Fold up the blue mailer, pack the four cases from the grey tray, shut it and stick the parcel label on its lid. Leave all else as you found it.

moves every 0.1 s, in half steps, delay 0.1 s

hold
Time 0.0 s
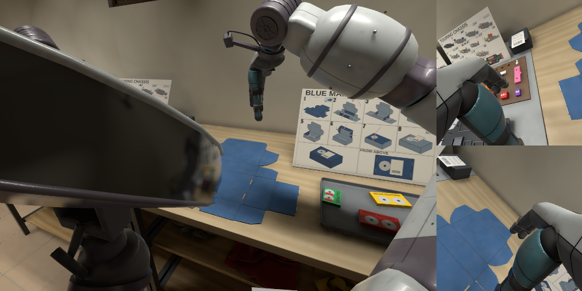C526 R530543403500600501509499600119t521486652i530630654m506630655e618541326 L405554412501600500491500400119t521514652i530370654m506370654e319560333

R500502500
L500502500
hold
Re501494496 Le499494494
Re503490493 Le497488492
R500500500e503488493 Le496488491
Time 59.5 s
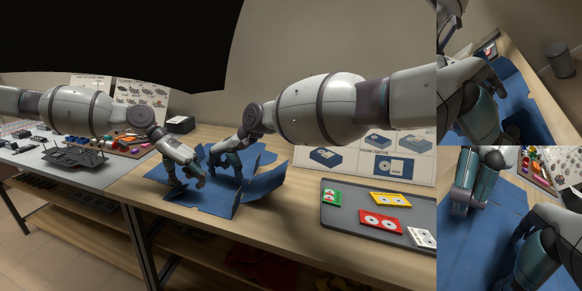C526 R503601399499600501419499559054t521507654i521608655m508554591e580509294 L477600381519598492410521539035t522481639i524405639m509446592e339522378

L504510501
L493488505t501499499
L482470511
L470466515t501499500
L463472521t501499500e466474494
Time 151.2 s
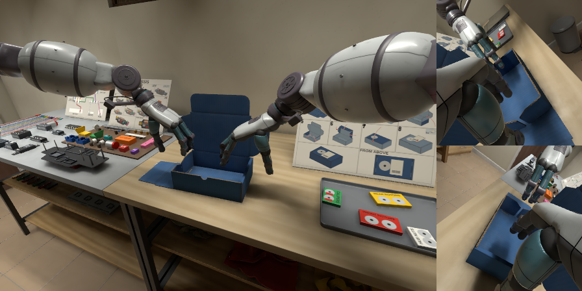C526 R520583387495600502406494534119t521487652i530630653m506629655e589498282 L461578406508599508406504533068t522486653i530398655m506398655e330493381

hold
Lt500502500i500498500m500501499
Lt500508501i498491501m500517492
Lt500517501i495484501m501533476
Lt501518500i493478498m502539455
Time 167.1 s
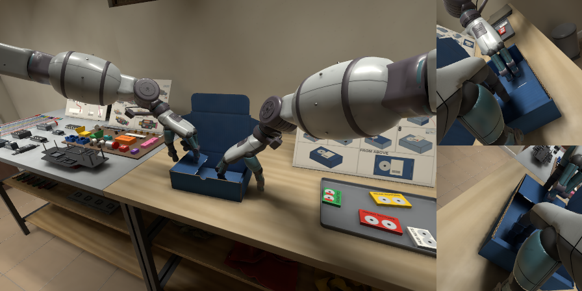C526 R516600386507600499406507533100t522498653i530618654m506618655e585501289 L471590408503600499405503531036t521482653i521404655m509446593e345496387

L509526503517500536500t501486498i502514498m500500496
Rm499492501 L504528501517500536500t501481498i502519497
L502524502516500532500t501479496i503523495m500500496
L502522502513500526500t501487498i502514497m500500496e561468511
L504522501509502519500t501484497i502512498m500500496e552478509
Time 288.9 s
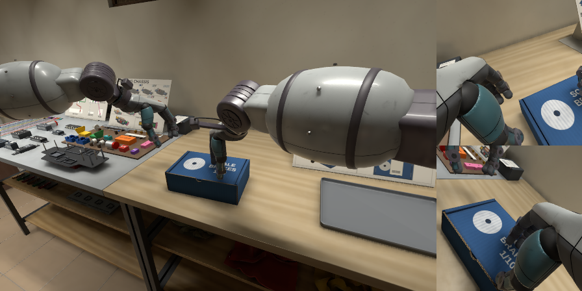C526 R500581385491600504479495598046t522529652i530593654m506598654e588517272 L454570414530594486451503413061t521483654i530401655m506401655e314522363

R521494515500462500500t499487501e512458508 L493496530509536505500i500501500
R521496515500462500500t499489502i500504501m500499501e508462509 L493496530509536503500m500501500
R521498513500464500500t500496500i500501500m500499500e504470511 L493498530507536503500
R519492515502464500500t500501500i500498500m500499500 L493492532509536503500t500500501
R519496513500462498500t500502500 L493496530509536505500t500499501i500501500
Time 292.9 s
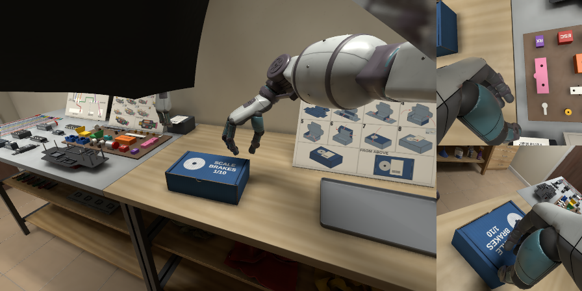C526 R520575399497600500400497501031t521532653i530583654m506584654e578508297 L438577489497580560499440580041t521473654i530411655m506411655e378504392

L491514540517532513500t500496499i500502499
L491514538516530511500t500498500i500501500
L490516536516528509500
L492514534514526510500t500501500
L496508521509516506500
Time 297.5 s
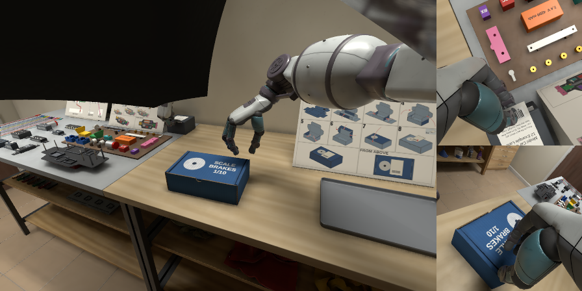C526 R520575399497600500400497501031t521532653i530583654m506584654e578508297 L438584508508570571529430566000t522452653i530434655m506435654e394506391

L502460502
L501452506
L501446508e503466506
L504436509496500501500e523458504
L507426505491500504500e539456503
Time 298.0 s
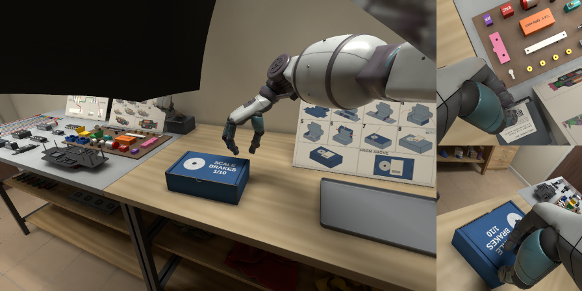C526 R520575399497600500400497501031t521532653i530583654m506584654e578508297 L438571510508570571529431566000t522451653i530434654m506435654e393500392

L520432476491498504500e507466505
L533446447492498503500e461478507
L537462424496498503500
L538488408
L540504404
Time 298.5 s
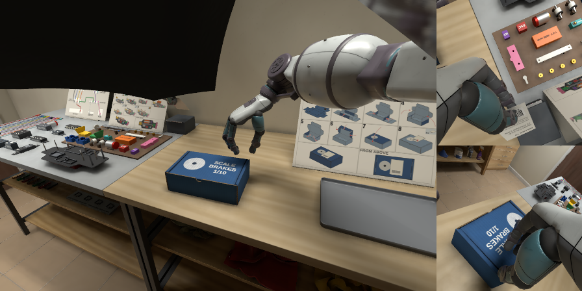C526 R519575398497600500400497501031t521532653i530583654m506584654e578508297 L446557495505575566530436570000t522451653i530434654m506435654e385493394

L544500405
L546500402498498500500e463506496
L546502402e473504497
L544502403e479506498
L544502403498498498500
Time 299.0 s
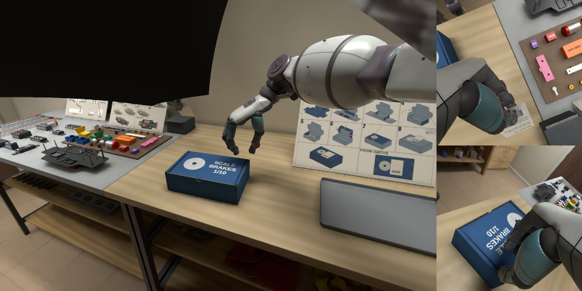C526 R520575399497600500400497501031t521532653i530583654m506584654e578508297 L457557473504574567529435570000t522451653i530434654m506435654e376495393

L542504403
L544502403
L546502402
L545500401498498500500
L544500403e516506499
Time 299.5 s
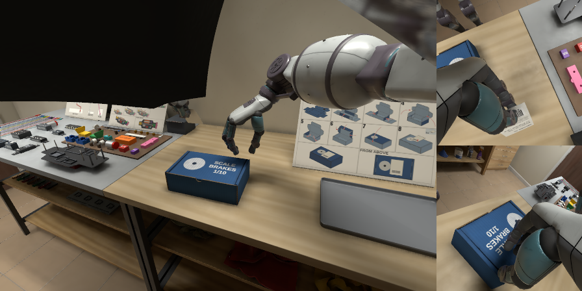C526 R520575399497600500400497501031t521532653i530583654m506584654e578508297 L470557445503575566528436571000t522451653i530434654m506435654e375499393

L544502403500498500500e518506501
L544502403e524508500
L543504401
L544500405498498500500
L544502403
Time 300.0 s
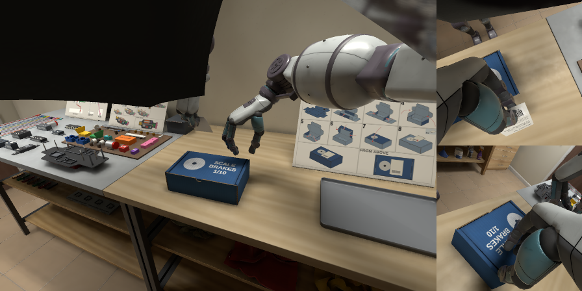C526 R520574399497600500400497501031t521532653i530583654m506584654e578508297 L481557419502574567527435571000t522451653i530434654m506435654e382501393

L546502402e542506499
L544498405500498498500e545478502
L544502407e549478501
L543510411498498500500e552498497
L533528443
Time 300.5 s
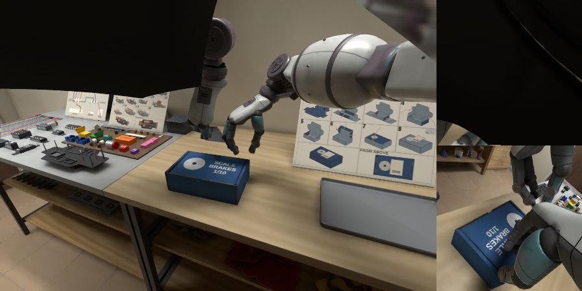C526 R520574399497600500400497501031t521532653i530583654m506584654e578508297 L492557396502574567526435572000t522452653i530434654m506435654e392499393

L521536480
L508530499
hold
hold
L500498500t499492498
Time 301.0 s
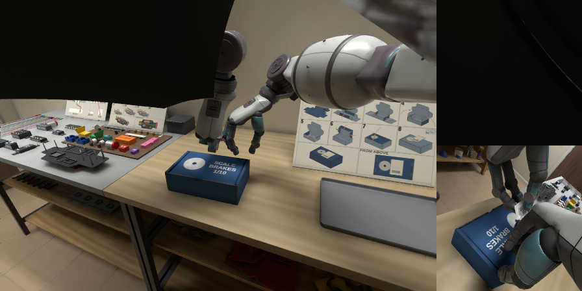C526 R519574399497600500400497501031t521532653i530583654m506584654e578508297 L495563391501575566526436572000t522451653i530434654m506435654e398502392

R502502498
R514502498
R528500495 L500502500
R533498492 L500514498
R531498490 L497528492
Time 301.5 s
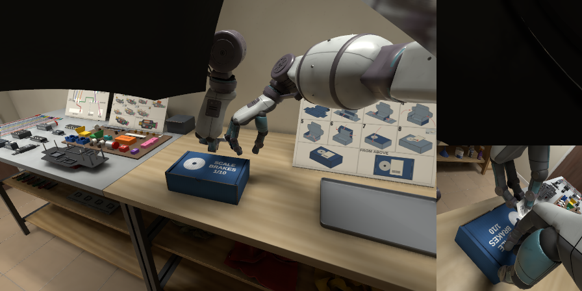C526 R524575398497600500400497501031t521532653i530583654m506584654e579508295 L495564391501575566526436572000t522451653i530434654m506435654e398503392

R521500494 L496534489
L495534485
L493534485
L494532487
L494530489
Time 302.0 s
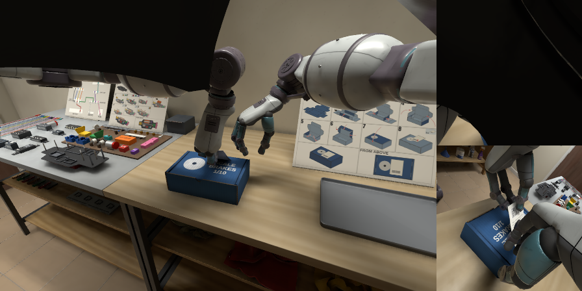C526 R527575397497600500400497501031t521532653i530583654m506584654e580508294 L494573388501575566526436572000t522451653i530434655m506435654e397507391

R500498500500498500500 L496528489
R500500500 L499520492
hold
L500500500
hold
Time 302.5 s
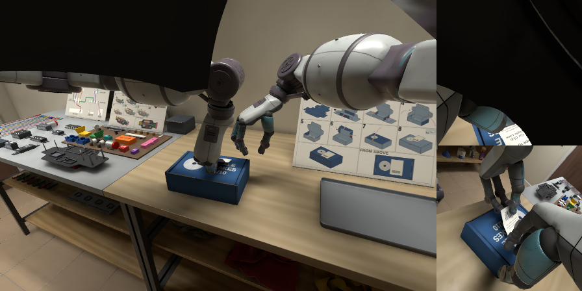C526 R527574397497600500400497500031t521532653i530583654m506584654e580508295 L494577386501575566526436572000t522451653i530434655m506435654e397511390

R496500501
R481502505 L500508500
R461506511 L500516500
R438508517e481502530 L500520502
R423508524e474502537 L500516502
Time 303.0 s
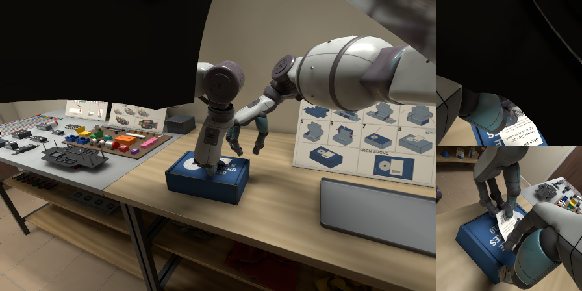C526 R521575398497600500400497500031t521532653i530583654m506584654e578509296 L494579386501575566526436572000t522451653i530434655m506435654e397511390

R415508525e469506540 L498510502
R423512522e470510536
R442514516
R463518511
R481524505 L502500498
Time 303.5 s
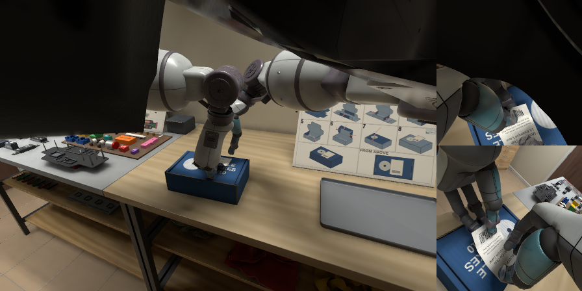C526 R501579404498600499400498500031t521532653i530583654m506584654e570511307 L493581386501575566526436572000t522451653i530434655m506435654e397512389

R489526504
R491526504
R490524502
R494516501
hold
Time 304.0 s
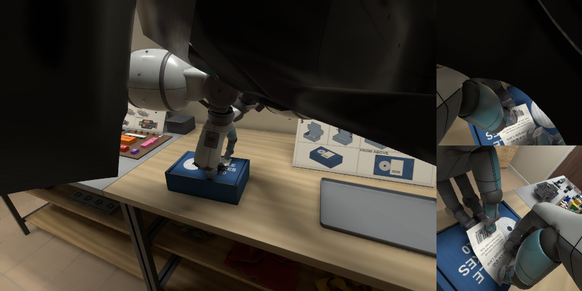C526 R499583405498600500400498500032t522531654i530583654m506584654e568514308 L494581386501575566526436572000t522451653i530434655m506435654e397512389

hold
hold
Rt499502499
hold
L501498504
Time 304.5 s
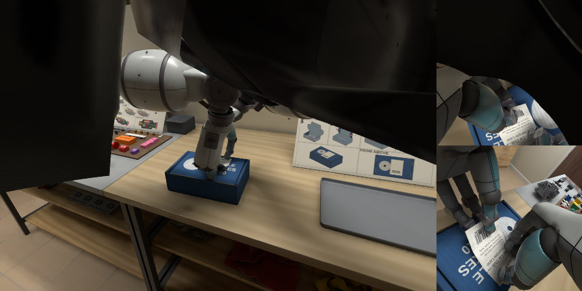C526 R499583405499600500400499500032t522531653i530583654m506584654e568513308 L493582386501575566526436572000t522451653i530434655m506435654e397513389

L501496506t498492497m500503498
Rt500505500i500498500m500499500
Rt500510498i500495499m500497499
Rt501514497i500492498m500496499
Rt499501500i500502500m500501500
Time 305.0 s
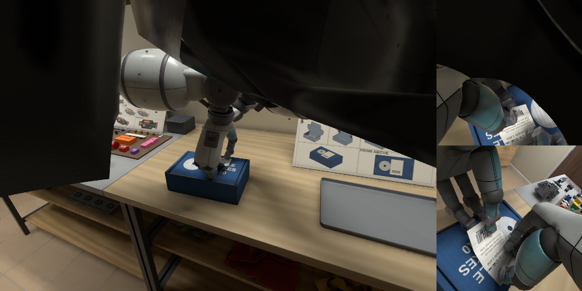C526 R499584405499600500400499500024t522536652i530578653m506582653e568514308 L494581386501575566526436572000t521451653i530434654m506435654e397512389

Rt499496501i500505501m500502501 Lt499496499i500503499m500502499
Rt499493502 Lt500501500i500501500m500501500
Rt498493502i500503501 Li500499500m500499500
hold
Rt498493502i500503501 Lt500501500i500498500m500498500
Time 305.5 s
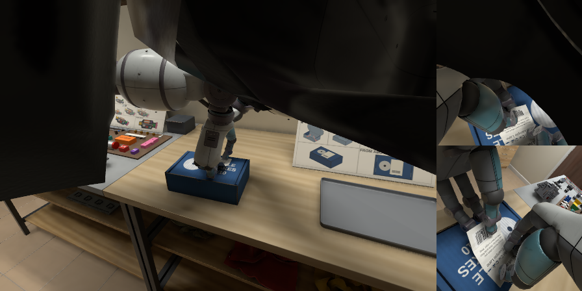C526 R499583405498600500400498500027t522535653i530582654m506583654e568514308 L494581386501575566526436572000t521453653i530434654m506433654e397512389

Li500498500
Rt498492502 Lt500505500i500494500m500495500
Rt498491501 Lt500507500i500490500m500492500
Rt497491501i500503500 Lt500505500i500489500
Rt497490501 Li500492500
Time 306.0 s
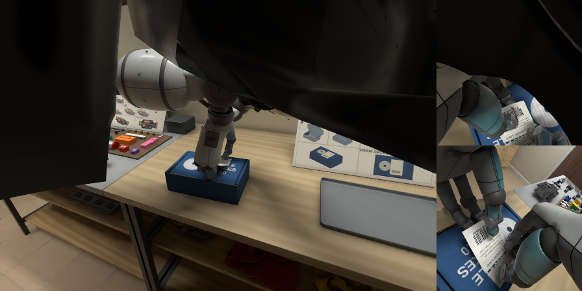C526 R499583405498600500400498500028t522535653i530583654m506583654e568514308 L494581387501575566526436572013t521459653i530424654m506426654e397512389

Lt500501500i500495500
Rt496490501i501502501
Rt496489501 L496498489t500501500m500499500
Ri501501501 L491498475i500502500
L485496462t500502500i500503500
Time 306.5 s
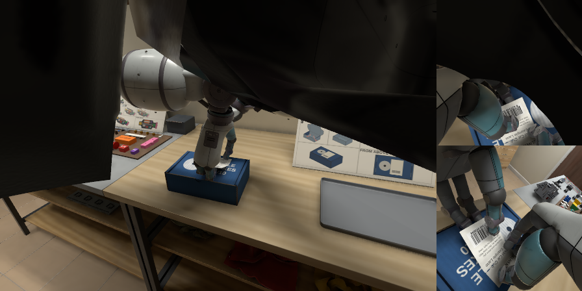C526 R499583405498600500400498500032t523532653i530586655m506583654e568514308 L493581385501575566526436572017t521460653i530420654m505424655e396513389

Ri500499499 L478494457i500503500m501499499
Rt496494501i499498499 L465488464t500502500i500501500m500498499e472492505
L444482469m500499500
R501506496t496495501 L426476473t500502500i500498500m500498500
R497492484t496496501 L415476470
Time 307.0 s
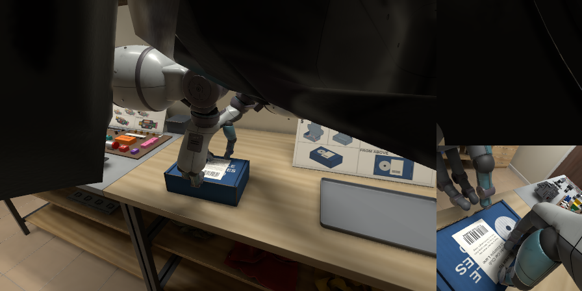C526 R499583405498600500400498500034t521529653i530584654m506583654e568514308 L483577375502575566526435572019t521462653i530422654m506422654e390512390

R493488471e521490480 L413472469t500502500i500498500m500498500
R489492461t501502500 L415468466
R487506464t503506499 L423474469i500499500
R492522477 L439482476m500499500
R496512489t502504499 L461490487
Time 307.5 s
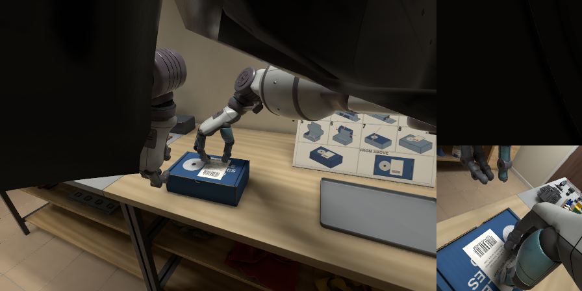C526 R496583397498600500400498500033t520530654i530584654m506583654e572514303 L460570366502575566526435572024t521464653i530420654m506420654e368508390

R496486491
R493476481t501501500 L498502500
R488480466
R487500460e517494479
R491514471
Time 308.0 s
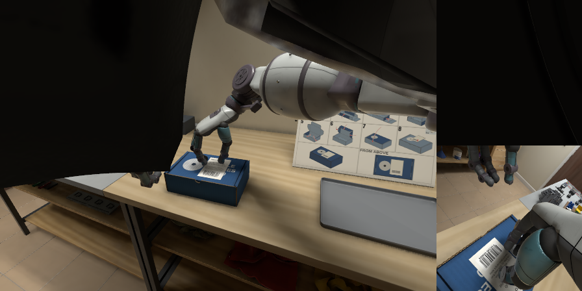C526 R494580392498600500400498500031t521532653i530584654m506583654e575512300 L458569366501575566526436572024t521464653i530420654m506419654e367508390

R496522489
R497530496
R500524498
hold
R500498498
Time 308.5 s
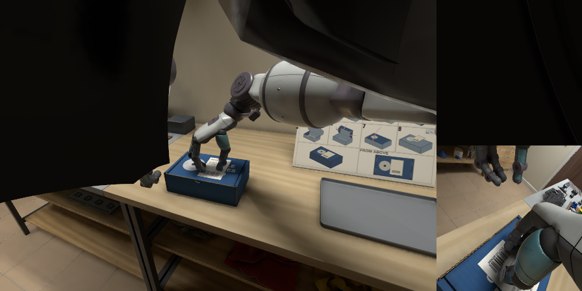C526 R493584389498600500400498500031t521532653i530584654m506583654e576513298 L458569366501575566526436572024t521464653i530420654m506419654e367508390

R500474498
R517454495
R546446484e529468470
R570460469e537472455
R583470463e537478445
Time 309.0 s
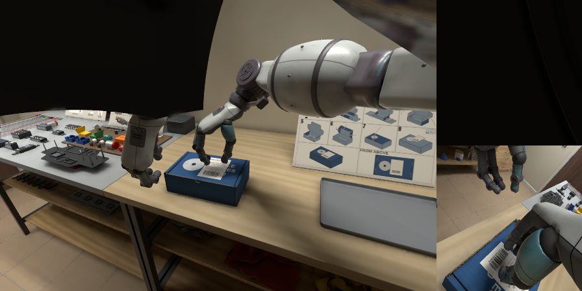C526 R499575386498600500400498500031t521532653i530584654m506583654e579510295 L458569366501575566526436572024t521464653i530420654m506419654e367508390

R585476465e535482443
R585478465498500500500e533484443
R585482465e531486446 L498504502500500500500
R583480467e527484446 L498500502
R572482471e521484456 L500498500
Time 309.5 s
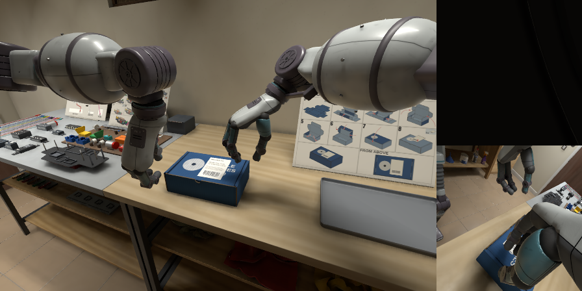C526 R522569377497600500400497500031t521532653i530584654m506583654e589505279 L458570366501575566526436572024t521464653i530420654m506419654e367508390

R555486476
R534494484
R515498495
hold
hold
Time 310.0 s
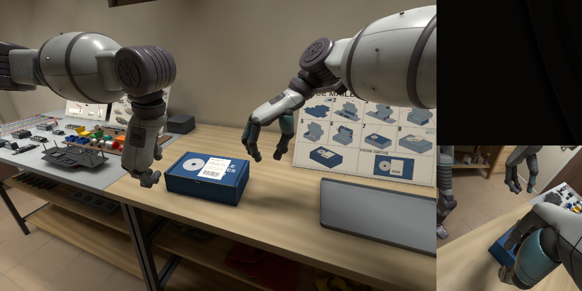C526 R532566372497600500400497500031t521532653i530584654m506583654e593502271 L458569366501575566526436572024t521464653i530420654m506419654e367508390

hold
hold
hold
R502500500 L500502498
L500504498
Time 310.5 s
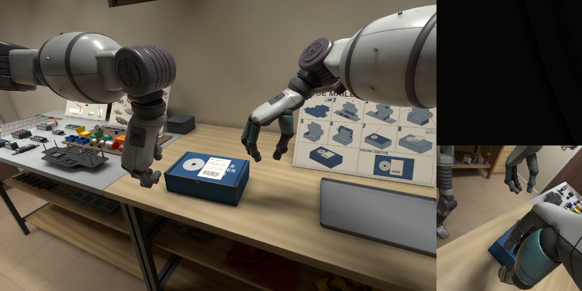C526 R532566372498600500400498500031t521532653i530584654m506583654e592502272 L458569366501575566526436572024t521464653i530420654m506419654e367508390

hold
hold
hold
hold
hold
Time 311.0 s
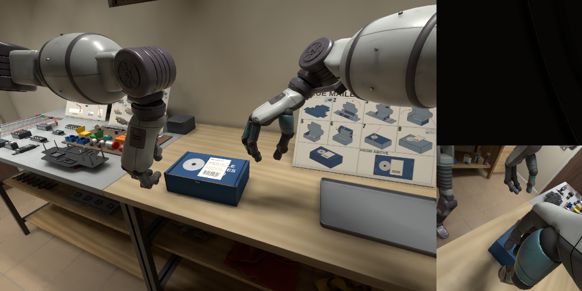C526 R533566372498600500400498500031t521532653i530584654m506583654e592502271 L458570366501575566526436572024t521464653i530420654m506419654e367508390

hold
hold
hold
hold
hold
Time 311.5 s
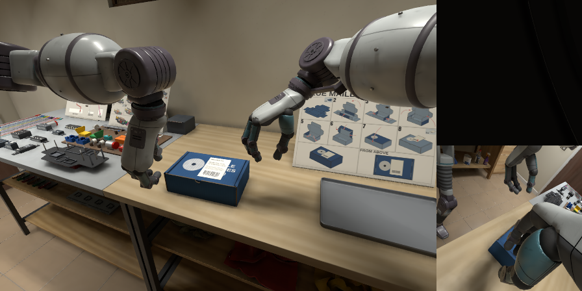C526 R532566372498600500400498500031t521532653i530584654m506583654e592502271 L458570366501575566526436572024t521464653i530420654m506419654e367508390

done
